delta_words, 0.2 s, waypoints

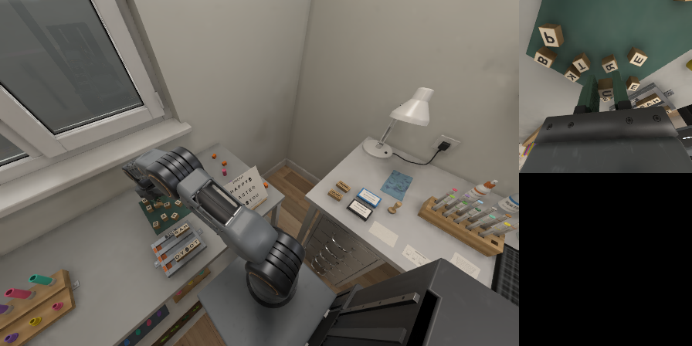R -439 663 433, 2 100 -2, 99 -2 13, 23. Base. Camera 742, 0 75 66, 100 0 0

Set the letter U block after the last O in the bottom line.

R right 18 near 42 tipnear 2 ccw 21 close 4 B500500500
